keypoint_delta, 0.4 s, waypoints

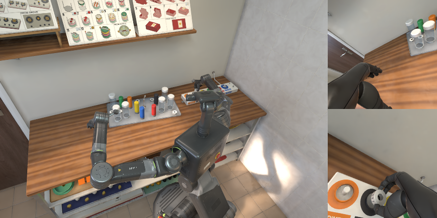R 366 1145 1538, 0 100 0, -18 0 98, 32, tips 16 23 124, 24 71 125, 6 70 126, -10 43 56, -22 42 51. L -357 955 823, 0 100 0, 70 0 -72, 96, tips 15 12 123, 21 -106 124, 4 -106 125, -13 -107 122, -28 -104 102. Base. Camera 2064, 3 68 74, 100 -4 0

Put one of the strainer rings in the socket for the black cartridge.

R500526500497501514502501485t502518496i499491498m500492498r500499500l501499500 L500500500 B500500500
